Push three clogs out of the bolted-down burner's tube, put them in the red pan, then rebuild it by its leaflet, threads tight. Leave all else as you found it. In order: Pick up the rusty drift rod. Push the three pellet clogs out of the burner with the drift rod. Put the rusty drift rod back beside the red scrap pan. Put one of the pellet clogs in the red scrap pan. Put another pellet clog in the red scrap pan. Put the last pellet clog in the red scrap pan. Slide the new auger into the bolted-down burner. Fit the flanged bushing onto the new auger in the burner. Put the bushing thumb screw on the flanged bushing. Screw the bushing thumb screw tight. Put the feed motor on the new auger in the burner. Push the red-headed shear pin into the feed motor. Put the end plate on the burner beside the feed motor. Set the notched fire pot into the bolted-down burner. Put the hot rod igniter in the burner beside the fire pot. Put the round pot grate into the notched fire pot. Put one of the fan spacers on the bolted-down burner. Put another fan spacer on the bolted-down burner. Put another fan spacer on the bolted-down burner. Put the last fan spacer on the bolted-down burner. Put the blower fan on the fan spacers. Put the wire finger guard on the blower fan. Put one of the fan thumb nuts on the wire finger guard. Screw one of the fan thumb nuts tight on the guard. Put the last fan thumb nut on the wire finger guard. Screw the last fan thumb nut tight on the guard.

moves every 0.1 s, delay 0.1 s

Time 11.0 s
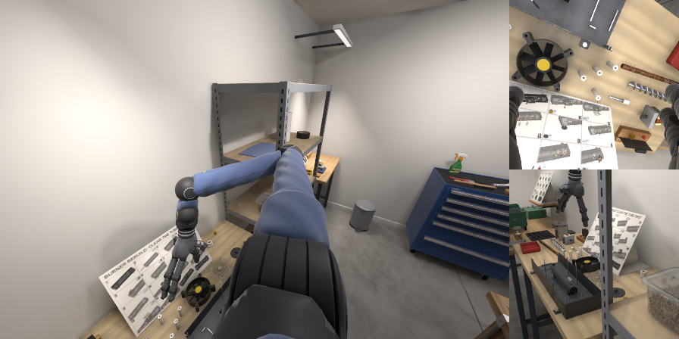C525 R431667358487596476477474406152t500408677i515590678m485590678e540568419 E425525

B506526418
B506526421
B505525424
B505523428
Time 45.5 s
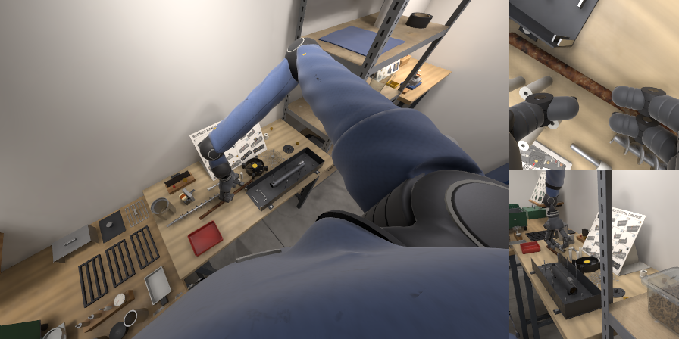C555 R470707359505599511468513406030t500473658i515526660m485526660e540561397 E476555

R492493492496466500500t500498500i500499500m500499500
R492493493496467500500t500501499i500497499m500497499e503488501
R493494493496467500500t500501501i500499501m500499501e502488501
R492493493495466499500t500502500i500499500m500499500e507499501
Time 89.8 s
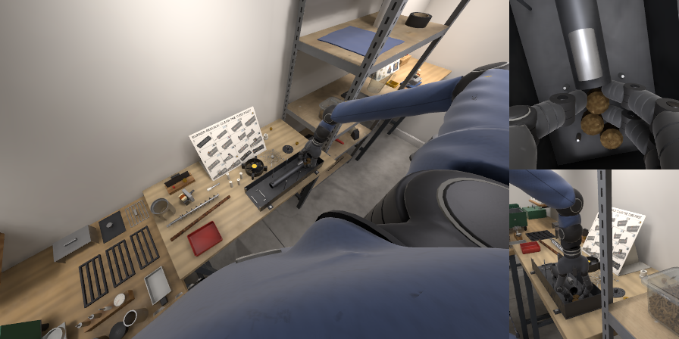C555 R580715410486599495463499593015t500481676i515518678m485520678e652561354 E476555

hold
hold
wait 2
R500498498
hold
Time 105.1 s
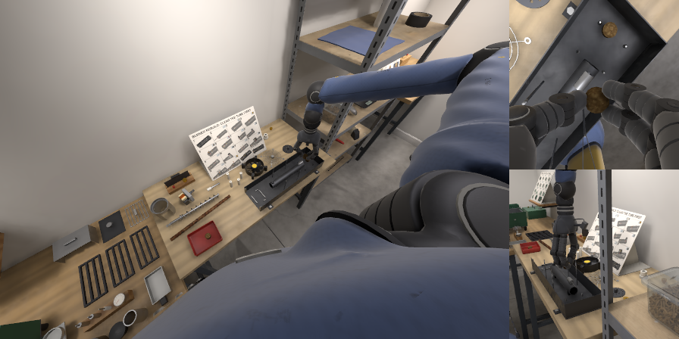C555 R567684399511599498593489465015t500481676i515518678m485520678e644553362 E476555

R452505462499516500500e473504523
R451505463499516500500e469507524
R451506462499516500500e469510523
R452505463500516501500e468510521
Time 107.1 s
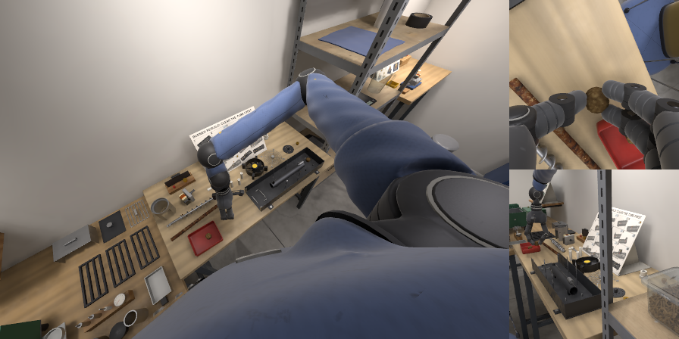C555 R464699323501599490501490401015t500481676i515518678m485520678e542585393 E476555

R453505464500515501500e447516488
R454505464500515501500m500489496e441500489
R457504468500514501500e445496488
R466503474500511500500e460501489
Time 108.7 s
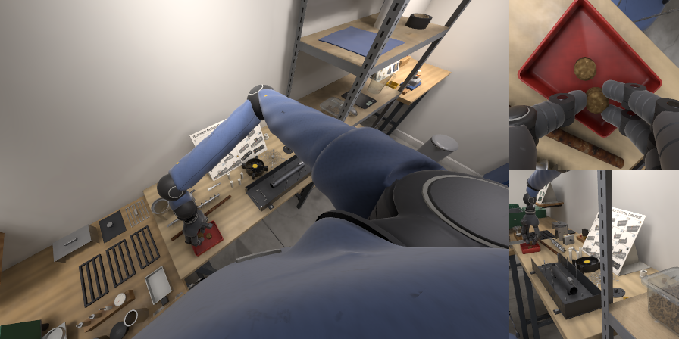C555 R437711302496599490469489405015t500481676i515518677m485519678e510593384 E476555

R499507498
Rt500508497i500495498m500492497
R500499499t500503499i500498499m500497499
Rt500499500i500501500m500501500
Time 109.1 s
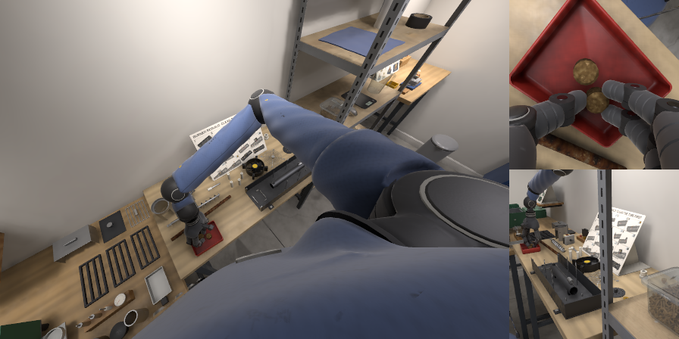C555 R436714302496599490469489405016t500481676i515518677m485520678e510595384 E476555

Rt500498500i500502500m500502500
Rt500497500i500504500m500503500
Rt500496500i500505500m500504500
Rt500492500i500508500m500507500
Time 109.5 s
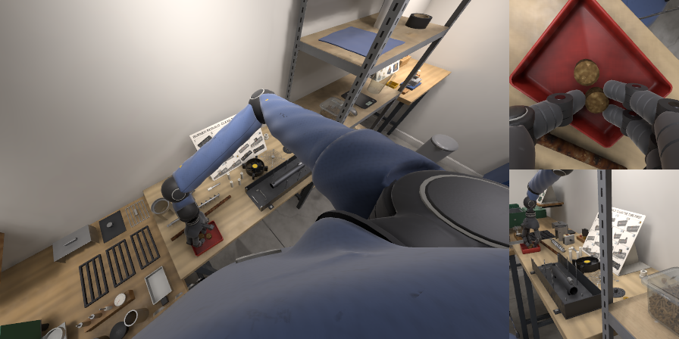C555 R436714302496599490469489405021t500478676i515521678m485522678e510595384 E476555

Rt500494500i500506501m500505500
hold
hold
hold
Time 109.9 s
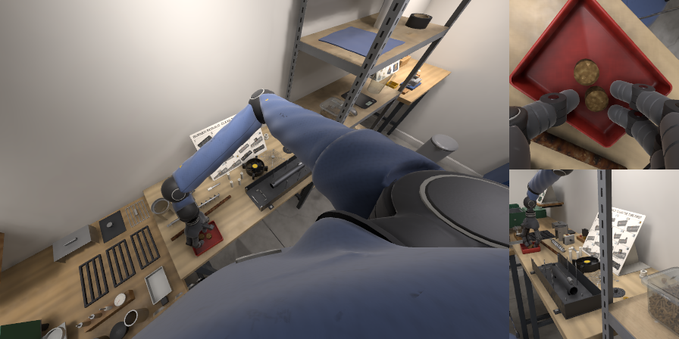C555 R436714302496599490469489405034t500471677i515527678m485528678e510595384 E476555

hold
R499488499
R501476500i500499500m500499500
R509469506500503500500t500503499i500497499m500497499e509475510
R519470513501507500500t500502500i500498500m500497500e523476514
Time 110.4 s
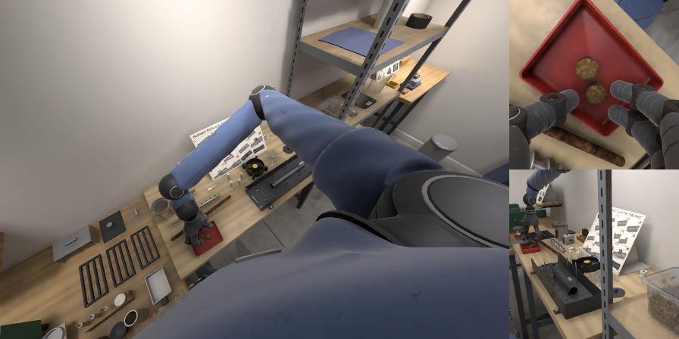C555 R438706304496599490468489406033t500472676i515527678m485527678e512589386 E476555

R531478523501511501500t500503499i500497499m500497499e545483517
R541489530501514501500t500506499i500495499m500495499e560489517
R545495534501515501500t500500501i500499500m500499500
R545495534501515501500t500499501m500501501
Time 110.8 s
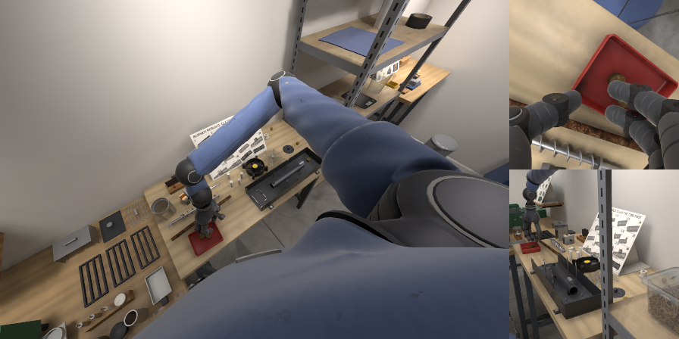C555 R454700316492599493451490414024t500477676i515523677m485523677e534582393 E476555

R545495533502515501500i500502501m500502501
R544495532502515501500e571491503
R544495532502515501500i500501500e573489500
R543495533502516502500e574486496
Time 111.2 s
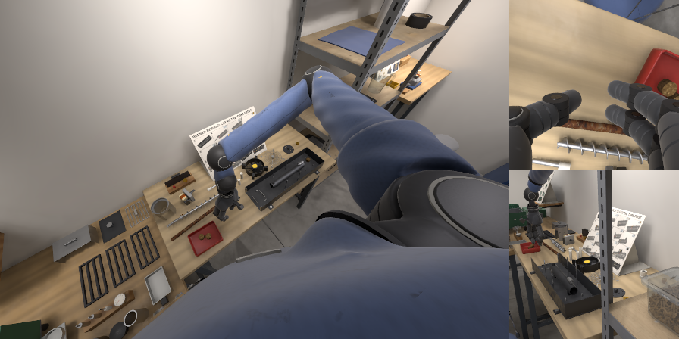C555 R473698331489599497433490427028t500474677i515524678m485524678e564579394 E476555

R544495533502516501500e574488492
R545495534502515501500e574490486
R545495533502515501500e573488483
R544494533502515501500e570486480
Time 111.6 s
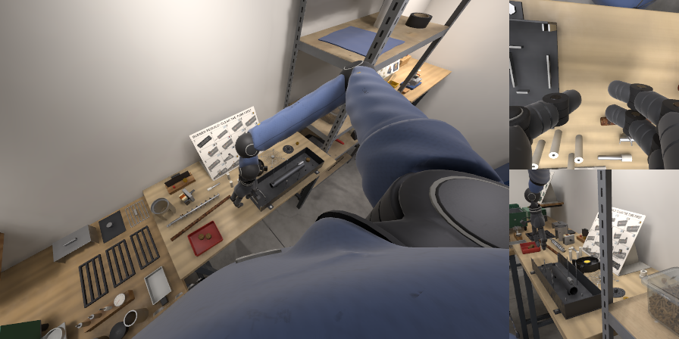C555 R492696346486599503418490444028t500474677i515525678m485524678e594573389 E476555

R544494533502515501500e565486476
R544495533502516501500
R544495533502516501500
R544494533503515500500
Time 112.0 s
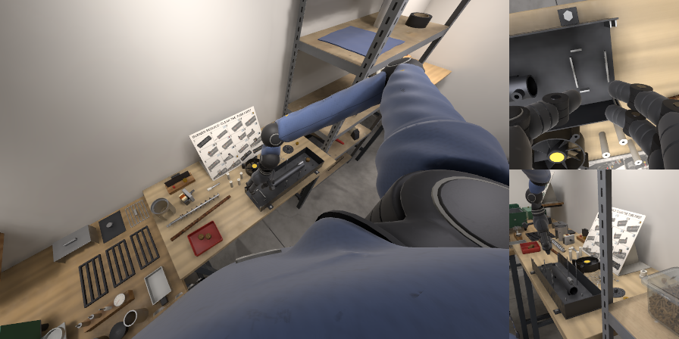C555 R511694361486599508407490464028t500474677i515525678m485524678e620568378 E476555

R543494533503515500500e550488470
R543494534503515500500e546486470
R543494533502515500500
R544495533502516500500
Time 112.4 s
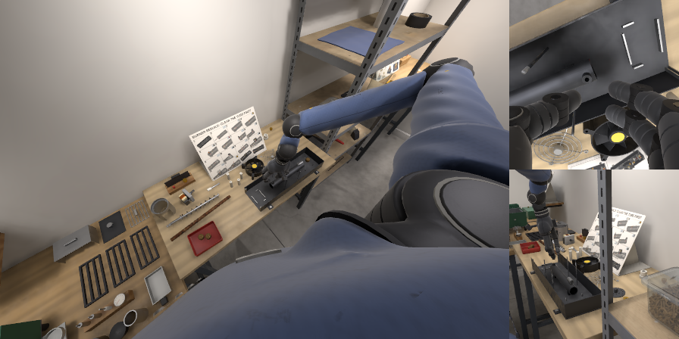C555 R528693374488598514402490483028t500474677i515525678m485524678e635564369 E476555

R544495533503516500500
R544494533503515500500
R544494533503515500500e527490473
R543494534503516499500
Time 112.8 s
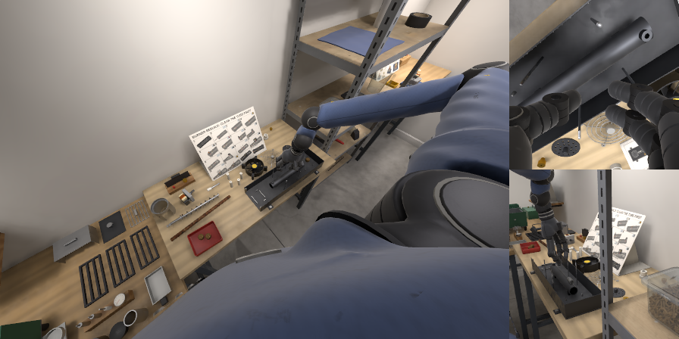C555 R549691391491598520401489508028t500474677i515525678m485524678e653560353 E476555

R543494534503516499500
R544494533503515499500
R544494533503515499500
R543494533503515499500
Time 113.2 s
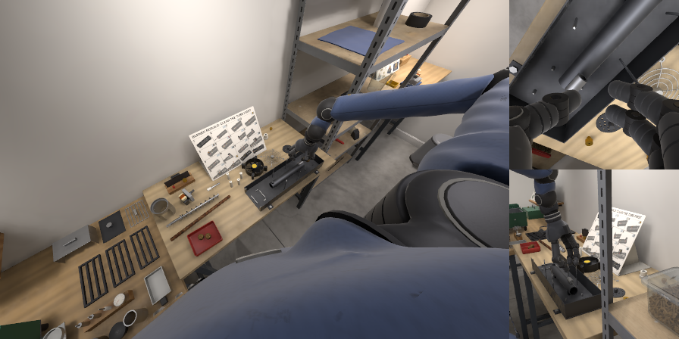C555 R566689404496597524404490528028t500474677i515525678m485524678e659558346 E476555

R543494534503516500500
R541497532503515500500e507496490
R532510524503511499500
R520522515502507499500
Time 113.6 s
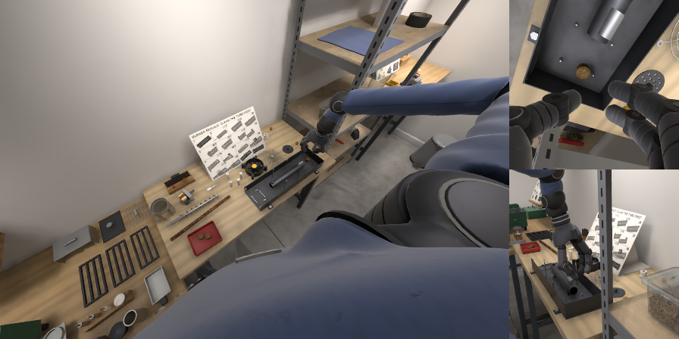C555 R586690420502596528414488549028t500474677i515525678m485524678e663557340 E476555

R509527505501504499500
R502522500
R499512498
hold
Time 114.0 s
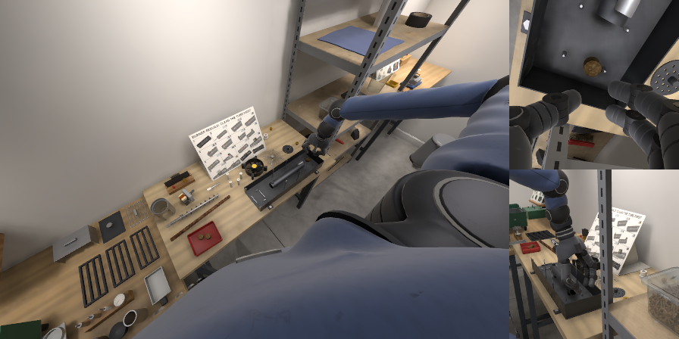C555 R589699421504596528415489552028t500474677i515525678m485524678e661559343 E476555

hold
hold
hold
hold
R499499499
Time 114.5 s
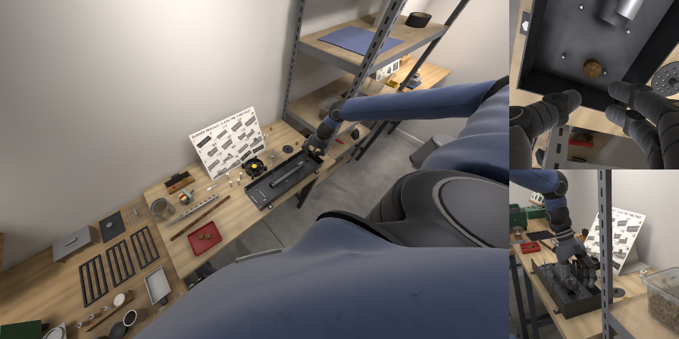C555 R589699421504596528415488552028t500474677i515525678m485524678e661559343 E476555

hold
hold
hold
R498508499
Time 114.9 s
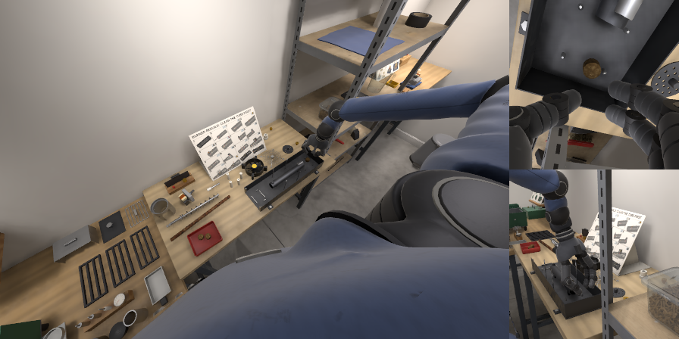C555 R589699421504596528415488552028t500474677i515525678m485524678e661559343 E476555

R497519500
R497525500
R498525500501500501500
R498522499e493507507
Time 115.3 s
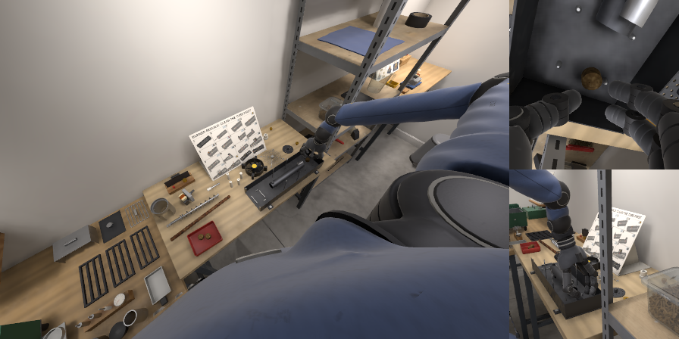C555 R588710422504596528415488552028t500474677i515525678m485525678e658563346 E476555

R500517498e493505507
R500508499
hold
hold
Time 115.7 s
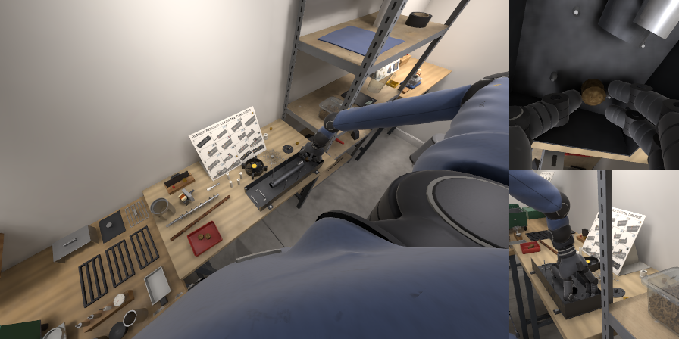C555 R588714422504596529415488552028t500474676i515525678m485525678e657564348 E476555

Rt500503500i500496500m500495500
Rt500504500i500495500
R499500499t500504500m500494500
Rt500504500i500495500m500494500
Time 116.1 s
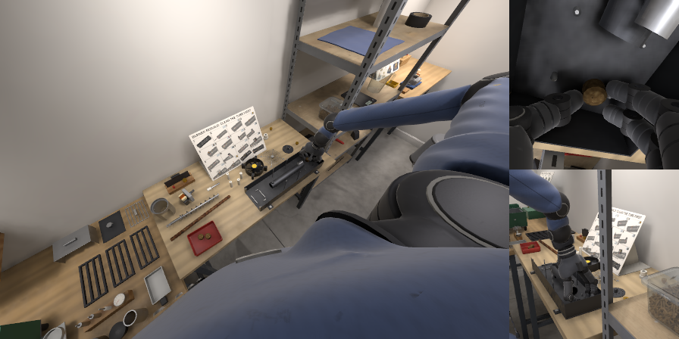C555 R588714422504596529415488552021t500477676i515522678m485520678e657564348 E476555

Rt500501500i500498500m500499500
Rt500505498i500495498m500497498
Rt500509496i500492497m500495497
Rt500511496i500491496m500493497
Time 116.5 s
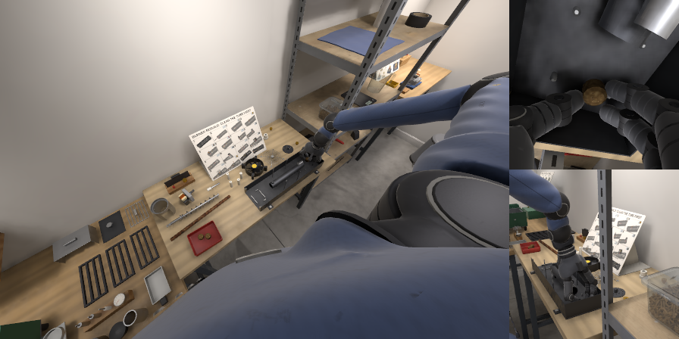C555 R588714422504596529415488552018t500479676i515521678m485516677e657564349 E476555

Ri500490497
hold
Ri500489497
Rm500499500
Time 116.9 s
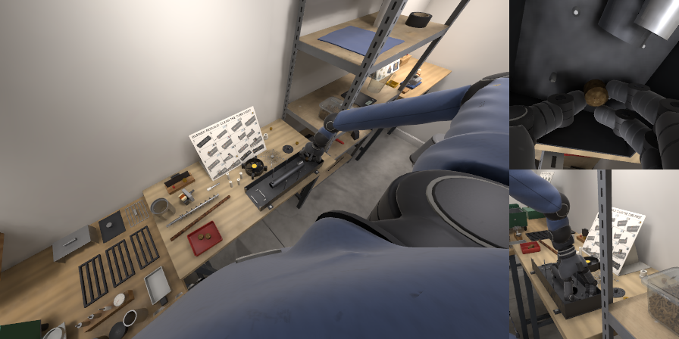C555 R588715422503596529415487552014t500480675i515522678m485511675e657564348 E476555

Rt500506498m500500501
R499497498t500501500i500493498m500504502
R499486498t500502500i500492498
R499473499i500493498
R500458499t500504499m500501500
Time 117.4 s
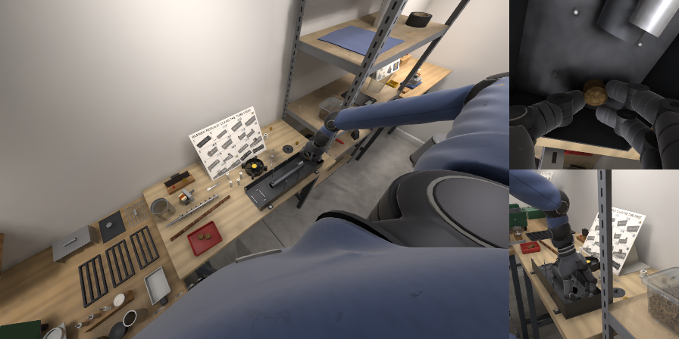C555 R587709421503596529415487551017t500479676i515521678m485514677e659562346 E476555

R499448498
R494444494500499500500t500506498i500493498m500499499
R487447489499497499500t500507497i500492497m500498499
R474465478499495499500t500508497i500491497m500497499e502493499
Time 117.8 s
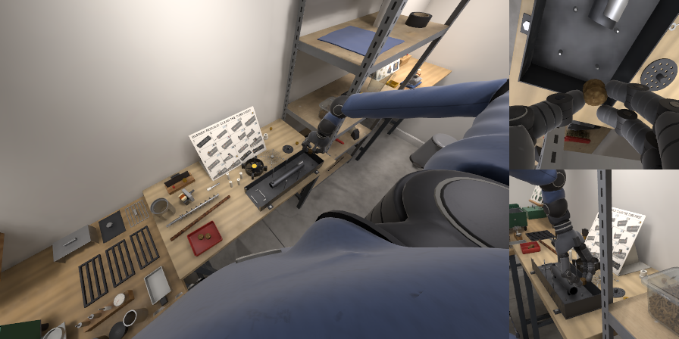C555 R585687419502596529414487550016t500479676i515521678m485514676e664557339 E476555

R461485468500493499500t500509497i500490497e495497508
R456498462500491499500t500509497i500489496m500497499e490501513
R455503459499491500500t500507498i500490497m500499500e487503515
R456505459499491500500t500508497i500489496
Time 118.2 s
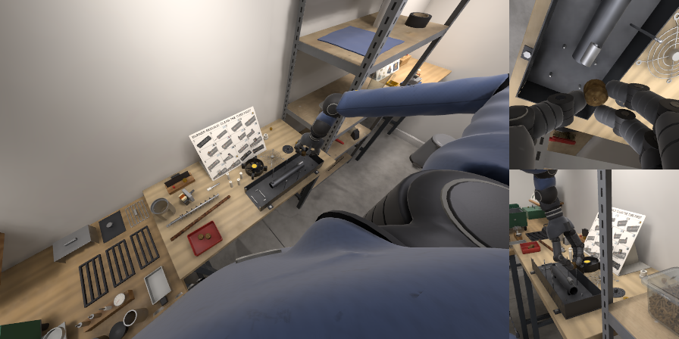C555 R568685405500596529409488539014t500480676i515522678m485511675e661557344 E476555

R455505459499491500500t500507498i500489497
R456505459499491500500t500503499i500492498m500503501
R456504460500491501500t500502499i500493498m500504501e479507521
R456504460500491501500
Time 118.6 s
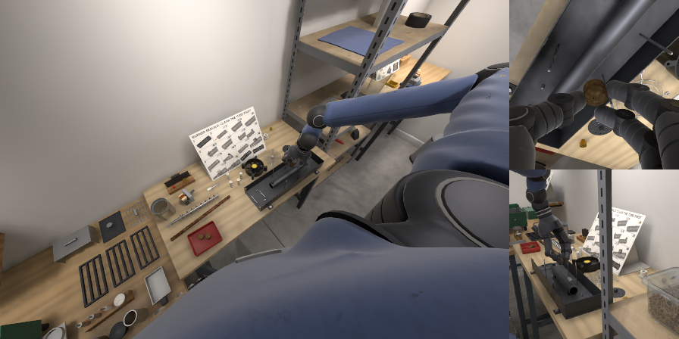C555 R549688388496596529404488527016t500479676i515522678m485513676e652560354 E476555

R455504460500491500500
R455505459499491500500i500494498
R456505460499491500500e462511530
R456505460499491500500
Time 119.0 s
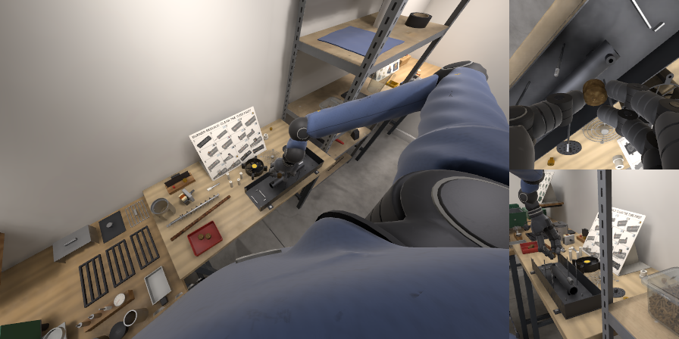C555 R530690371492596528402488514017t500479676i515521678m485515677e636566368 E476555

R456504460500491500500
R456505460500491500500e449518529
R456505460499491500500e442516528
R457504461499491500500e438516525
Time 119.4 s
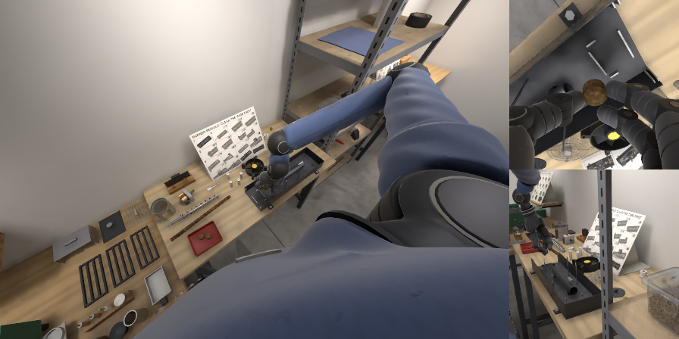C555 R512693355488596526401488500017t500478676i515521678m485515677e611573382 E476555

R458504461500491500500e437518521
R458504461500491500500e433518517
R458504462500492500500e429517514
R458505461500492499500
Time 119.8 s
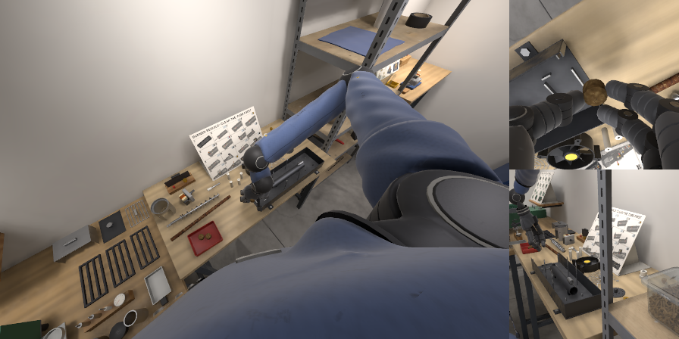C555 R494695339485596524402487488017t500478676i515521678m485515677e579580392 E476555

R458505461500491499500
R458504462500491500500
R459504462500492500500e432515496
R458505461500492500500e431513493
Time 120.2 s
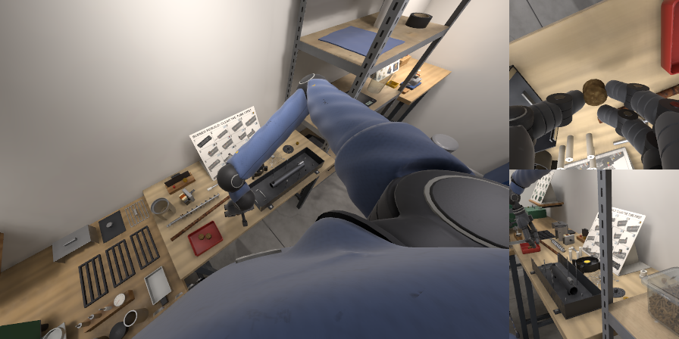C555 R476698323482596522404488475017t500478676i515521678m485515677e545588393 E476555

R456505460500491500500e433514488
R456505460500491500500e437515484
R456504460500491500500e441514482
R459505462500491500500e445508481
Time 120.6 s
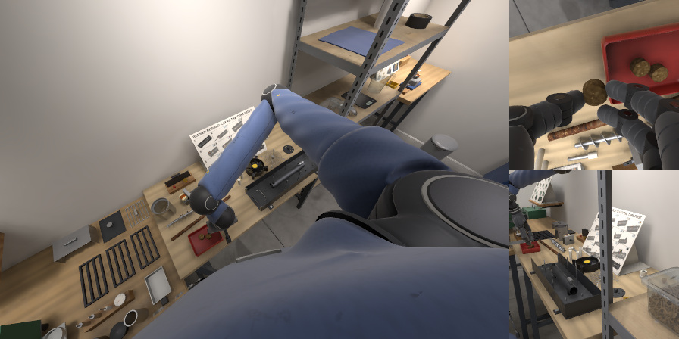C555 R457700307480596520408488463017t500478676i515521678m485515677e515593386 E476555

R462504465500492500500e443493482
R467503470500493500500t500504499m500499500e449484484
R474502476500495500500t500506499i500493498e458481487
R483501484500497500500t500507498i500492497m500498499e473483493
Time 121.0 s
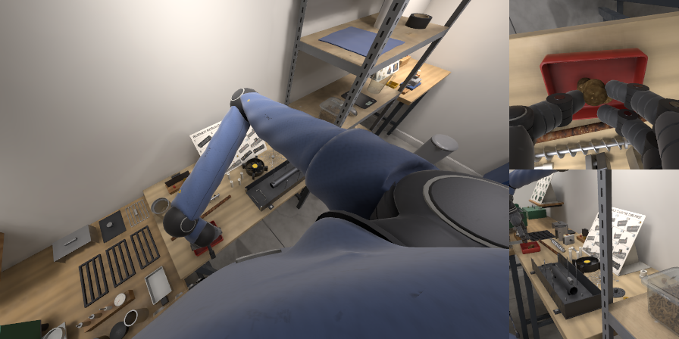C555 R444703295478596518412489453017t500479676i515521678m485514677e490589378 E476555

R493500492499498500500t500508497i500491497m500497499e493491499
Rt500506497m500498499
Rt500503499i500494498m500501501
Ri500493498
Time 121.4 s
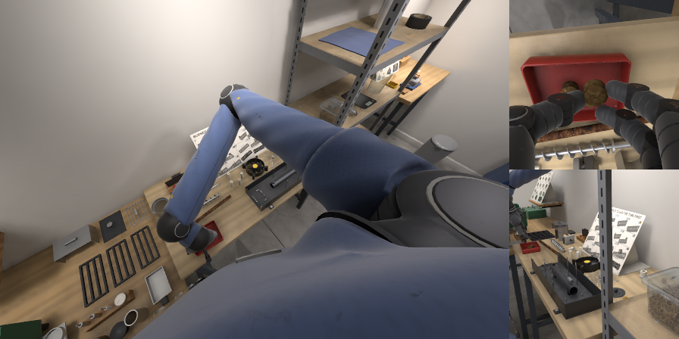C555 R442703293478596517413488452015t500479676i515522678m485512676e487586377 E476555

hold
Ri500494498
R500499497
hold
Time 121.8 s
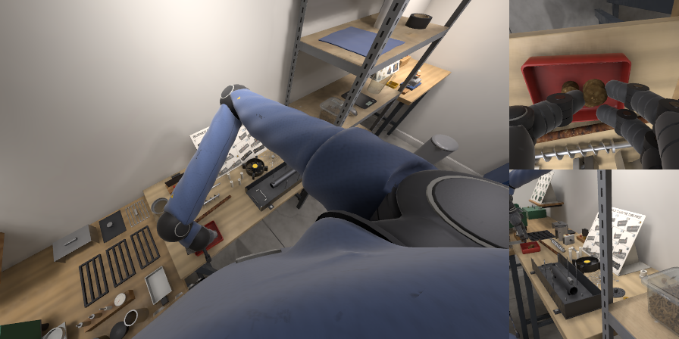C555 R442703293478596517413488452016t500479676i515521678m485514677e487586377 E476555

hold
hold
R499507500e498494500
R498514500501501501500e492491499
R498518500e497498500
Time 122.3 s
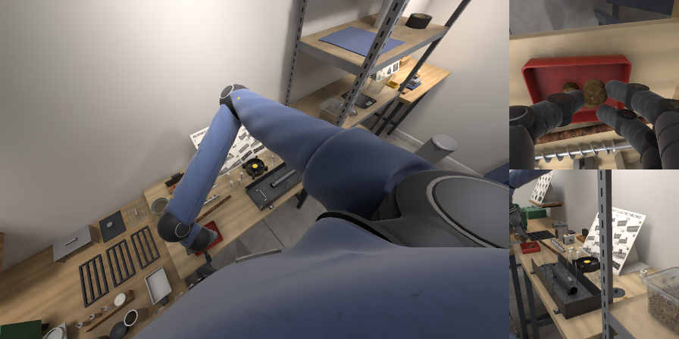C555 R441705293477596517413488452017t500479676i515521678m485514677e484584376 E476555

R499518499t500505498i500493498m500499499
R500516499t500507498i500492498
R501513499t500505498
R501507499t500503499i500494498m500502500
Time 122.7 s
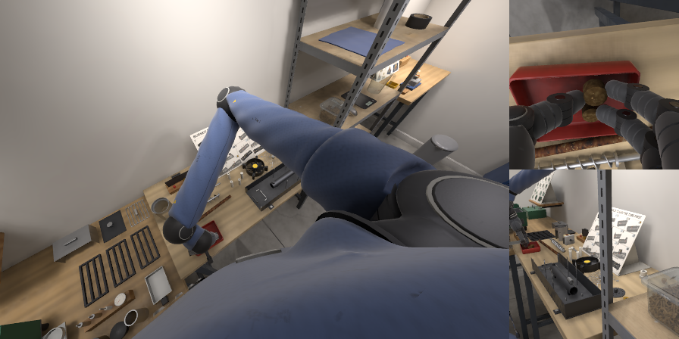C555 R441713293477596518413488453015t500479676i515522678m485513676e486589375 E476555

Rt500502499i500495498m500501500
Rt500501499i500498499
Rt500499500i500501500
R499499499t500499500i500503500m500501500
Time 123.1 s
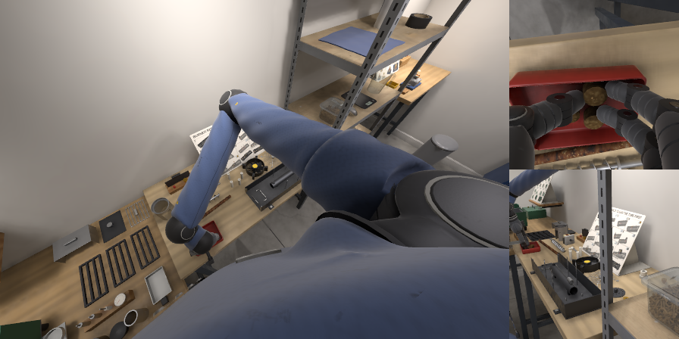C555 R442714293477596518413488453017t500478676i515522678m485514676e486589375 E476555

Rt500497500i500504500m500503500
Rt500496500i500504500m500505500
Rt500494500i500505500m500510501
Ri500502500m500510501
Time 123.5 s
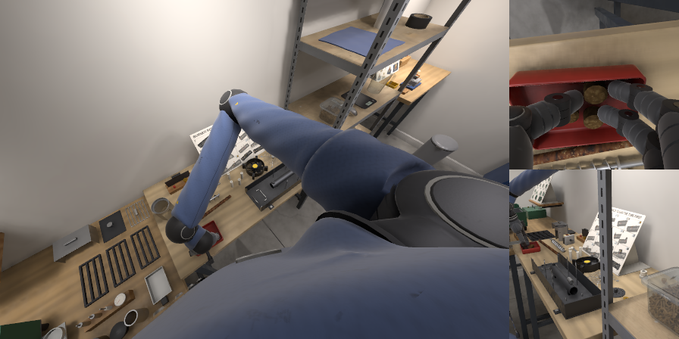C555 R441714293477596518413488453024t500475676i515526678m485517676e486589375 E476555

Rm500508502
Rm500505501
hold
hold
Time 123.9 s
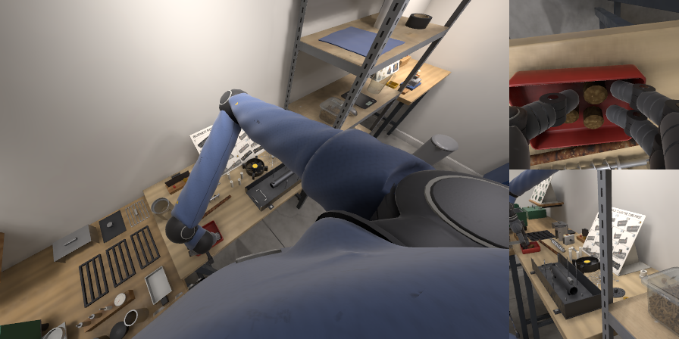C555 R441714293477596518413488453033t500471676i515528678m485527678e486589375 E476555

R500489498
R499478499
R499473500e495477504
R498474501500500499500t500495500i500504500m500505500e496476505
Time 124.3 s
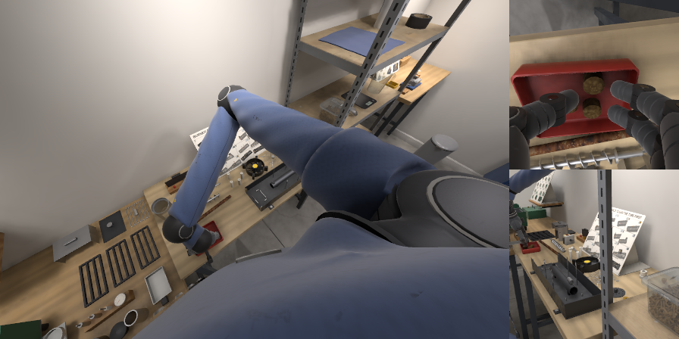C555 R441707293477596518413487453034t500471676i515528678m485527678e484584376 E476555

R494479507500499498500t500487500i500513500m500513500e504479508
R489487514499499497500t500479500i500521500m500521500e513483511
R486493519499498496500t500475500i500526500m500526500
R486496520499498496500t500473500i500528500m500528500
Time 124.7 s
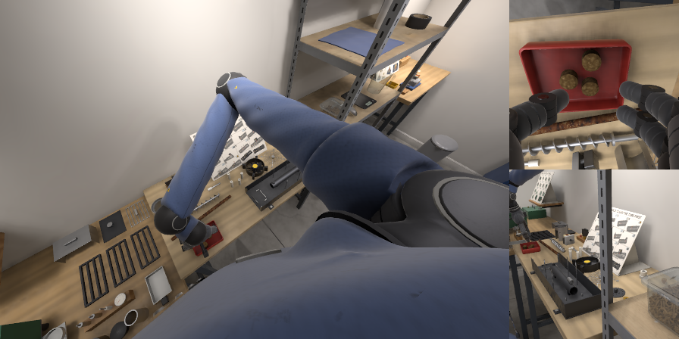C555 R438701299480597516413490451071t500452676i515546679m485546678e487576379 E476555

R486496519499498496500t500479500i500522499m500522500
R485495520499498496500
R485495520499498496500
R486496520499498497500i500502500e510489506
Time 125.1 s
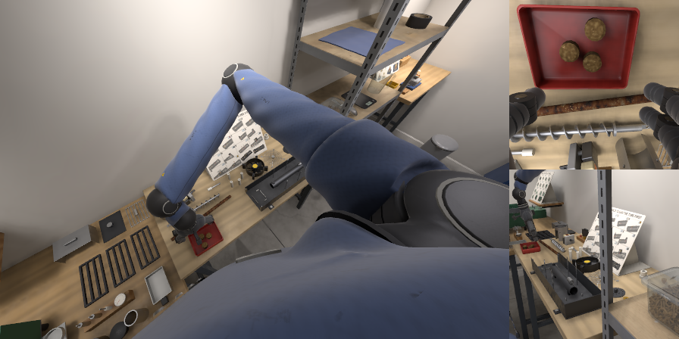C555 R432699308486598514414495449112t500432677i515567678m485567678e491572382 E476555

R486497520499498497500
R486496520499498496500
R486496520499498496500
R485496520499498497500
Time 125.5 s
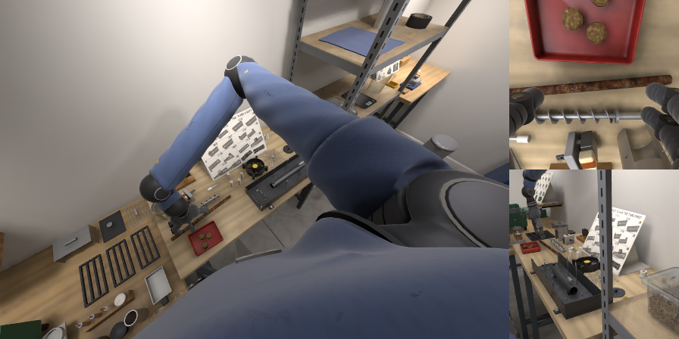C555 R426698317491599512416499446113t500431677i515568678m485567678e493567384 E476555

R486496520500498497500
R486496520500498496500
R485496519500498496500e497491500
R485495519499498497500e498490500
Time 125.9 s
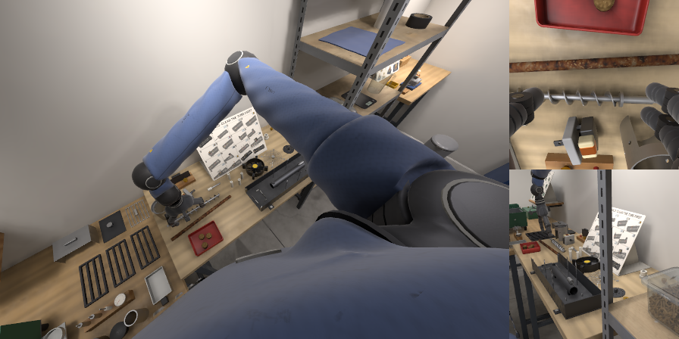C555 R420697326496599511418503443113t500431677i515568678m485567678e493564384 E476555

R487496518499499497500
R489497515500499497500
R493497509
hold
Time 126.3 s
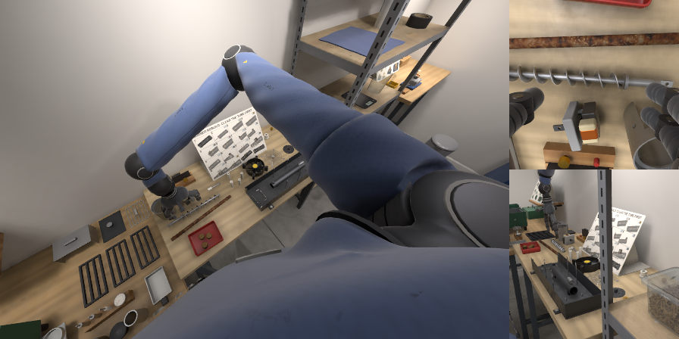C555 R416695333499599510419505442113t500431677i515568678m485567678e492561383 E476555

hold
hold
hold
R499510498
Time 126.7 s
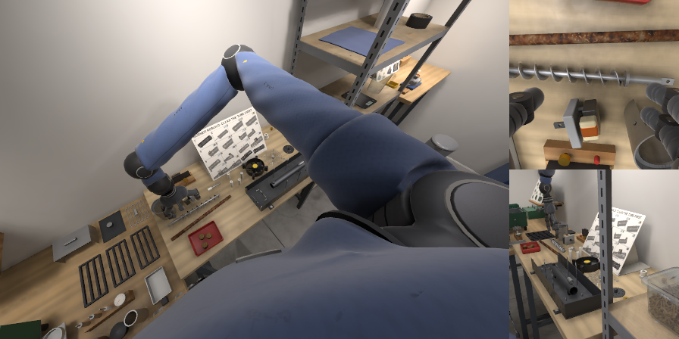C555 R416695333499599510419505442113t500431677i515568678m485567678e492561384 E476555

R499521498
R499528497
R499528498
R500525498e499517497
